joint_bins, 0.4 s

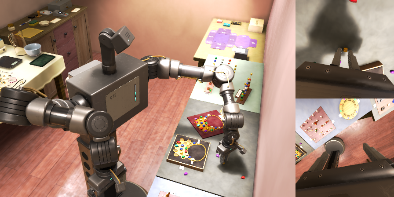R joints -25 140 34 112 -69 39 146, 446 -382 404, 0 0 -100, 0 -100 0, 110. L joints 90 36 -123 86 -57 2 -54, 545 332 28, 0 0 -100, -27 -96 0, 22. Torso joints 830. Camera 898 -715 1206, -52 61 -60, 75 66 0

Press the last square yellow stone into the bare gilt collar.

128 128 128 128 128 128 128 255 124 125 128 123 131 127 127 50 128
